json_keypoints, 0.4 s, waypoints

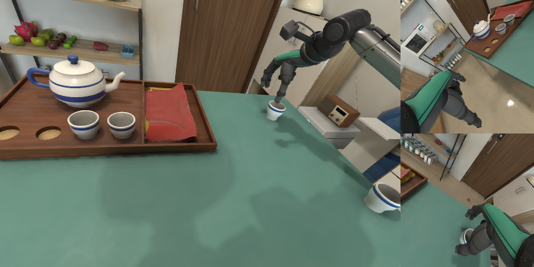R 590 -501 105, 1 0 -100, 95 -32 0, 73, tips 15 2 125, 24 91 126, 6 91 125, -10 40 66, -22 39 59. L 510 391 152, 1 -1 -100, -86 50 -1, 69, tips 15 11 123, 15 -103 124, 6 -44 75, -10 -40 66, -21 -39 59. Base. Head -29 20. Camera 256 -45 324, 62 -45 -64, -44 -88 19
{"right": {"points": [589.7, -500.9, 224.5, 546.1, -485.4, 104.4, 634.5, -515.6, 104.7], "thumb": [14.8, 2.2, 124.7], "index": [23.6, 90.5, 125.6], "middle": [6.4, 90.8, 125.3], "ring": [-9.9, 40.4, 65.7], "little": [-21.5, 38.9, 59.4]}, "left": {"points": [509.1, 391.5, 272.4, 471.6, 413.2, 151.9, 548.6, 368.3, 152.8], "thumb": [14.8, 10.7, 123.5], "index": [15.0, -103.5, 124.1], "middle": [6.1, -43.5, 74.6], "ring": [-9.7, -39.9, 65.8], "little": [-21.5, -38.8, 59.1]}, "base": [0.0, 0.0, 0.000], "head": [-0.499, 0.352]}

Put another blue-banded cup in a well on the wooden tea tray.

{"right": {"points": [585.2, -560.5, 201.5, 541.8, -544.7, 81.3, 629.9, -575.6, 81.7], "thumb": [14.7, 2.3, 124.7], "index": [23.5, 90.7, 125.6], "middle": [6.4, 91.0, 125.3], "ring": [-10.0, 40.3, 65.3], "little": [-20.8, 38.9, 59.2]}, "left": {"points": [509.2, 391.4, 272.3, 471.6, 413.3, 151.9, 548.8, 368.3, 152.8], "thumb": [14.9, 10.7, 123.6], "index": [14.9, -103.7, 124.4], "middle": [5.7, -43.6, 74.8], "ring": [-9.8, -39.8, 65.8], "little": [-21.4, -39.4, 58.9]}, "head": [-0.497, 0.352]}
